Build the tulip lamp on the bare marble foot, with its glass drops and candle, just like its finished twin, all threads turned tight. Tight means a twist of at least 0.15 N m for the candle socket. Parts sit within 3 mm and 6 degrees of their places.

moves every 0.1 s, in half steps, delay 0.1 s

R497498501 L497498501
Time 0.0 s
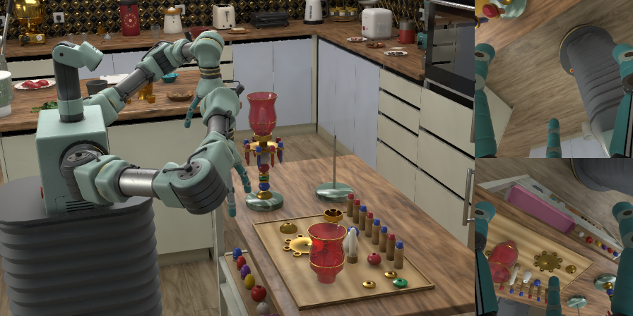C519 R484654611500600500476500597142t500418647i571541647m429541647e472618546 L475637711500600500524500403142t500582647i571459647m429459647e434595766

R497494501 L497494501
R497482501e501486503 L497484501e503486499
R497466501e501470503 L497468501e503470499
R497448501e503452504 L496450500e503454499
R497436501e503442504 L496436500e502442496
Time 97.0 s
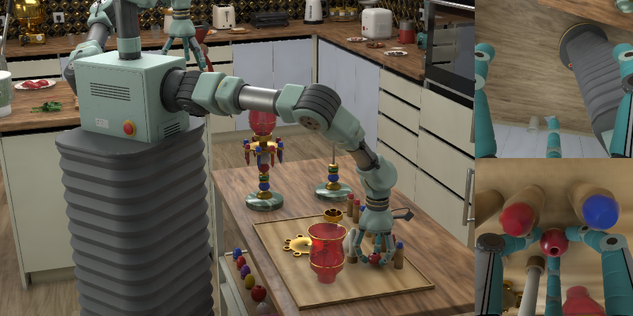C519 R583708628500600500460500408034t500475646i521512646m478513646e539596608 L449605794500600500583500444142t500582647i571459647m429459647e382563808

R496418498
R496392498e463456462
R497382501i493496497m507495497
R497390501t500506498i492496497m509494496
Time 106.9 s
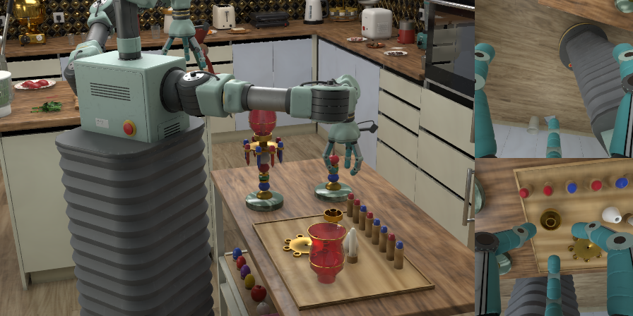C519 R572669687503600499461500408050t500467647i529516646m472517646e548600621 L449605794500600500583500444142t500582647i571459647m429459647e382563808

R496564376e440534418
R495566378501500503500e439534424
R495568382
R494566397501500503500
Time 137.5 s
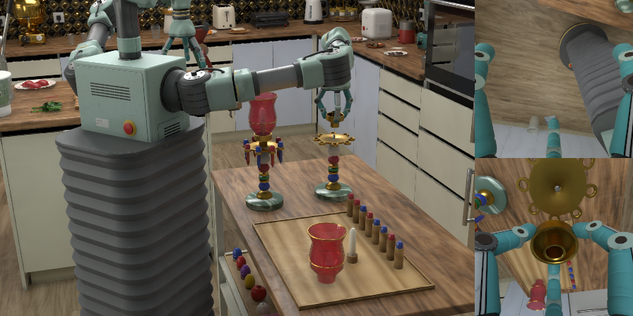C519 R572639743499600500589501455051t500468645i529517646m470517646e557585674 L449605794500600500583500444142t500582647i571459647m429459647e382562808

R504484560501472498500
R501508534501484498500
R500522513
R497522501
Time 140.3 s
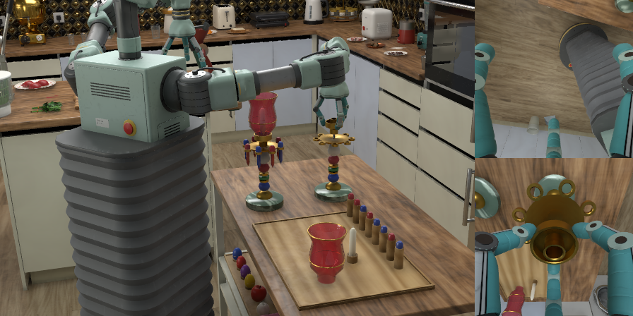C519 R573651751500600499595500468051t500468646i529517646m470517646e556591683 L449605794500600500583500444142t500582647i571459647m429459647e382562808

hold
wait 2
R496500498
R497504496
R497506496
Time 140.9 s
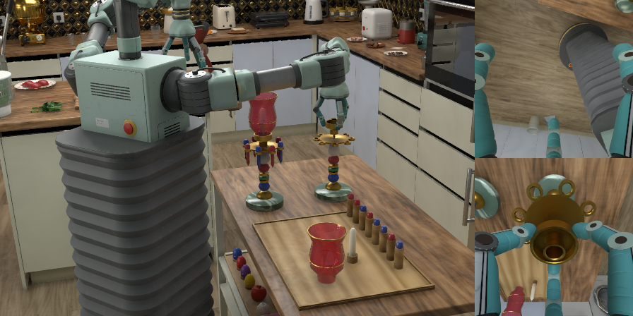C519 R573652751500600499595500468051t500468646i529517646m470517646e556591683 L449605794500600500583500444142t500582647i571459647m429459647e382562808

R497506496
R496508498
R496510498
Rt500524491i469484484m532481482
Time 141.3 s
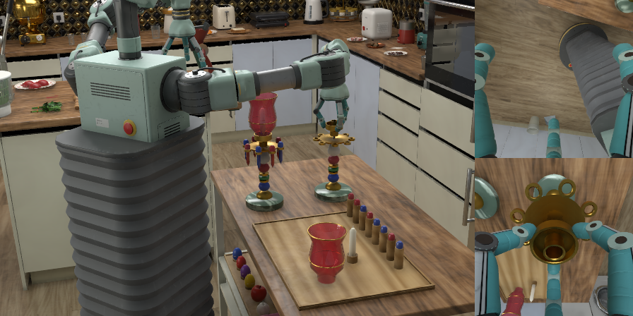C519 R573654751500600499595500468051t500468646i529517645m470517646e556592682 L449605794500600500583500444142t500582647i571459647m429459647e382562808

hold
hold
R496498498498546499500
R498498499498592499500
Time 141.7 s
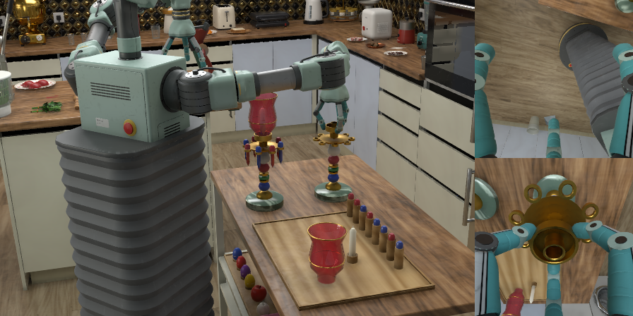C519 R573655751500600499595500468051t500468646i529517645m470517646e556593682 L449605794500600500583500444142t500582647i571459647m429459647e382562808

R498498499498630499500
R498498499500640500500
R498498499500642500500
R498498499500642500500
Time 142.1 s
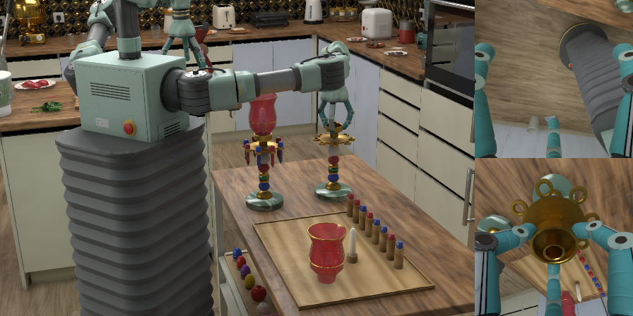C519 R573655751500600499559499420051t500468646i529517645m470517646e556594683 L449605794500600500583500444142t500582647i571459647m429459647e382562808

R498498499500642500500
R499498497500642500500
R499498497500642500500
R499498497498640499500
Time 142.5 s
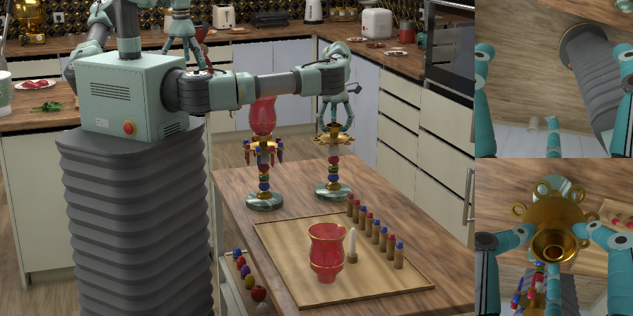C519 R574655751499600500481499402051t500468646i529517645m470517646e557597683 L449605794500600500583500444142t500582647i571459647m429459647e382562808

R499498497498640499500e497528510 Le504500500
R499498497500640500500
R499498497500642500500
R499498497500642500500
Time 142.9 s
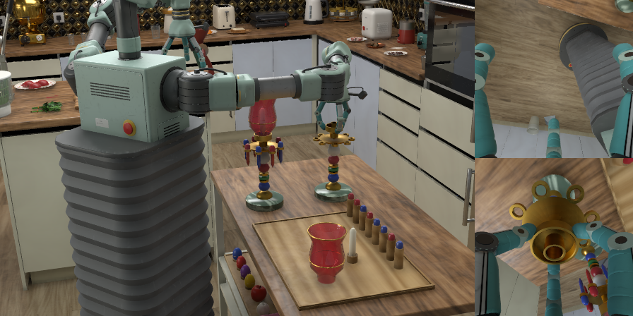C519 R574655751499600501410499456051t500468646i529517645m470517646e557603682 L449605794500600500583500444142t500582647i571459647m429459647e382562808

R499498497500642500500
R499498497500642500500
R499498497500642500500
R499498497500642500500
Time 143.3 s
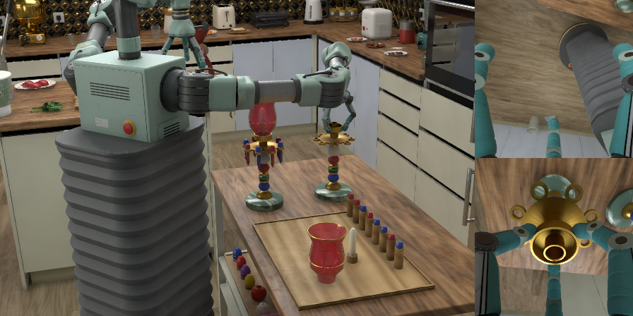C519 R574655751499600501404499527051t500468646i529517645m470517646e557605682 L449605794500600500583500444142t500582647i571459647m429459647e382562808

R498498499500640500500e497516512
R498498499500640500500e497508510
R496498498500642500500e499496506
R499498497500642500500
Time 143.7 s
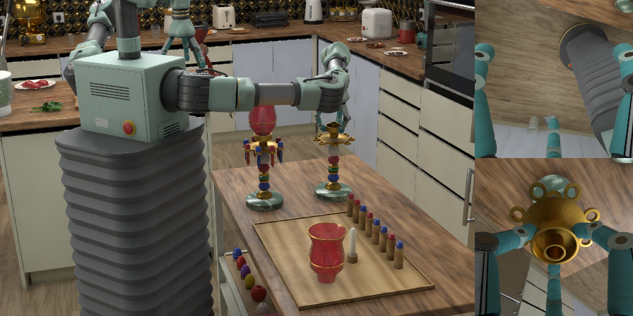C519 R573655751500600501454499589051t500468646i529517645m470517646e556608682 L449605794500600500583500444142t500582647i571459647m429459647e382562808

R499498497500642500500
R498498499500634500500
R499498497501596498500
R499498497
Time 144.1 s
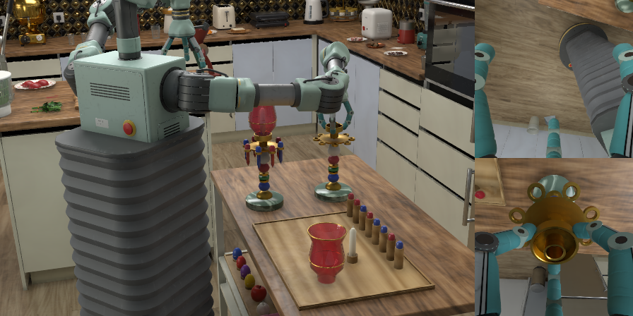C519 R573655751501600500534499594051t500468646i529517645m470517646e556609683 L449605794500600500583500444142t500582647i571459647m429459647e382562808

R499496497500516500500
hold
R499496497500500500500
R499498497t500518493i475488489m525485488
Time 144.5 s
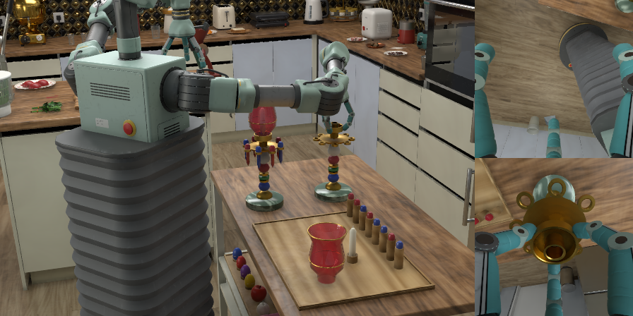C519 R573655751501600500554500584051t500468646i529517645m470517646e556610683 L449605794500600500583500444142t500582647i571459647m429459647e382562808

R499498497501494498500t500506498i491496497m509495497
R501498498501484498500t500499500i501500500m499500500
R501498498500464500500t500498500i502501500m498501500
R501498498500442500500t500497500i502501500m498501500
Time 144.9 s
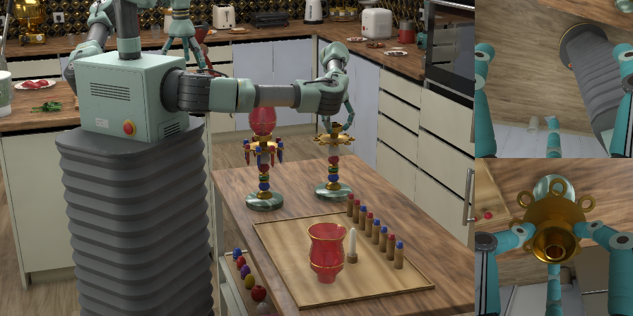C519 R573655751501600500550499587054t500466646i531518646m469518646e556610683 L449605794500600500583500444142t500582647i571459647m429459647e382562808

R498498499500414500500t500497500i502501500m497502500
R498496499500390500500i502501500m498501500
R496496498500374500500m499501500
R496494498500368500500
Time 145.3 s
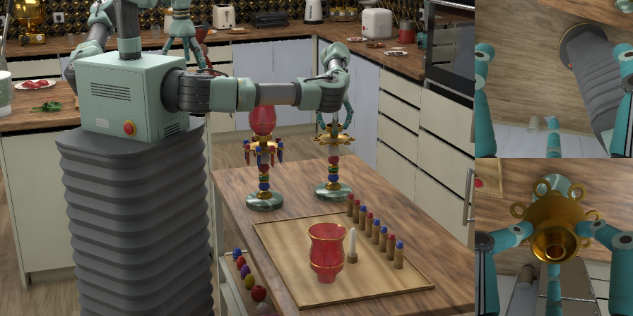C519 R574655751501600501502499600060t500463646i533519646m467519646e556608682 L449605794500600500583500444142t500582647i571459647m429459647e382562808

R496496498500366500500t500498500
R496496498501364498500m499500500
R498498499500364500500
R496496498500364500500i501500501
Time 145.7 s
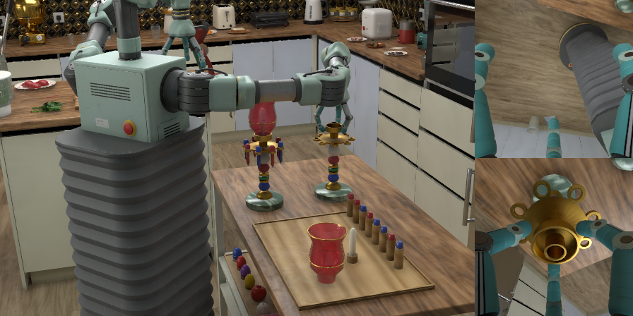C519 R574655751500600501424499565062t500461646i534519646m466519646e557603681 L449605794500600500583500444142t500582647i571459647m429459647e382562808

R498496499500366500500
R496496498502366501500
R498496499502366501500
R496496498500366500500
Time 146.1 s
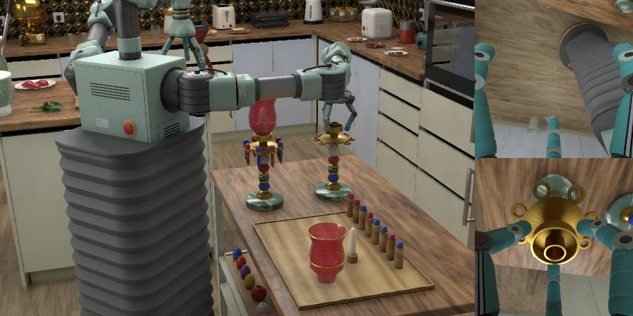C519 R574655751499600501400499502063t500461646i535520647m466519646e557600681 L449605794500600500583500444142t500582647i571459647m429459647e382562808

R497496501501366498500
R496498500500366500500t500499501
R497496501500364500500
R496496500500364500500
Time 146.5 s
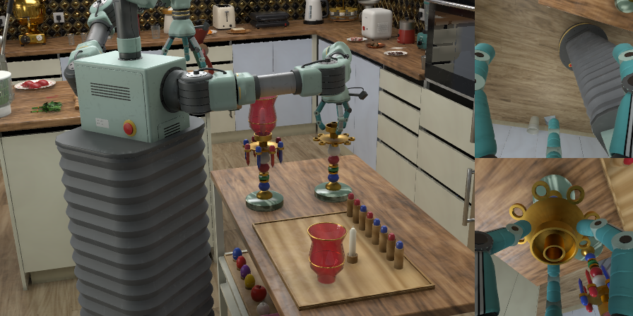C519 R574655751498600500428499431063t500460647i535520647m466519646e557597682 L449605794500600500583500444142t500582647i571459647m429459647e382562808

R496496500500364500500
R496498498500366500500
R496496498500366500500
R496496498500366500500
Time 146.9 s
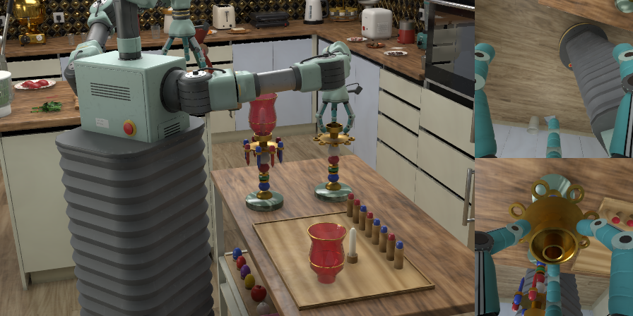C519 R574655751499600499499499400064t500460647i535520647m466519646e556594683 L449605794500600500583500444142t500582647i571459647m429459647e382562808

R496496500502366501500
R496498500502366501500
R496496498502366501500
R496496498501364498500
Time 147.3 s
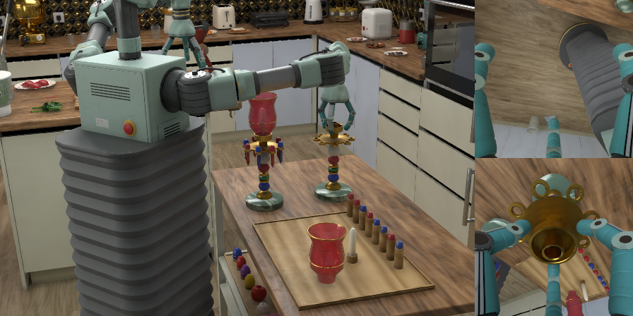C519 R574655751499600499569499428064t500460647i535520647m466519646e556591683 L449605794500600500583500444142t500582647i571459647m429459647e382562808

R496496498501364498500
R496496498500366500500
R496496498500366500500
R496498498500372500500
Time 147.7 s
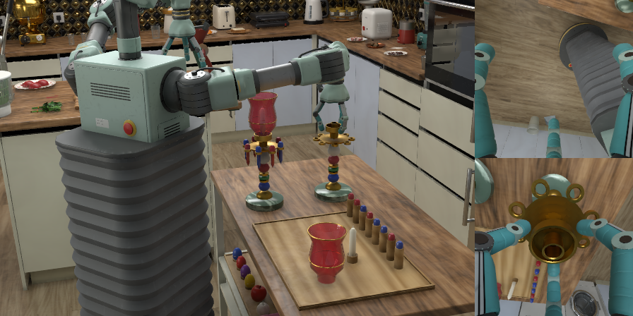C519 R574655751501600499600499499064t500460647i535520647m466519646e556589683 L449605794500600500583500444142t500582647i571459647m429459647e382562808

R496498498500408500500
hold
hold
R496496498500498500500
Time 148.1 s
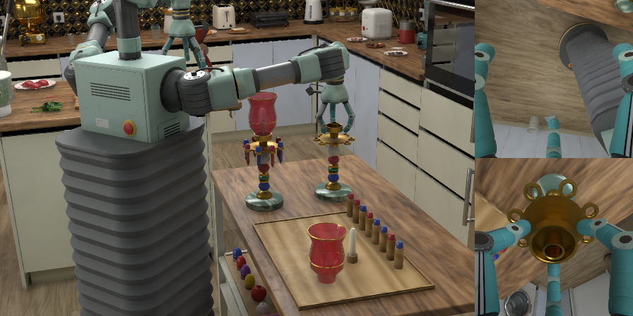C519 R574655751501600500588499547064t500460647i535520647m466519646e556587683 L449605794500600500583500444142t500582647i571459647m429459647e382562808

hold
Rt500505500i496498500m503499501
R496496498500504500500t500512500i490494500m510495501
R496496498500510500500t500507498i491495498m508496498
R496496498500522500500t500515495i481489493m519489493
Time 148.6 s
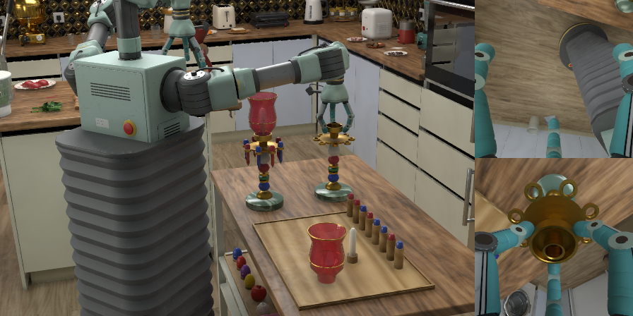C519 R573655751501600499589500546054t500465648i530517647m470518647e556587683 L449605794500600500583500444142t500582647i571459647m429459647e382562808

R498498499500540500500t500525489i470483484m529483484
R498496499500572500500t500527488i468482482m531481483
R498496499501604498500t500526489
R498496499499626497500i469483483
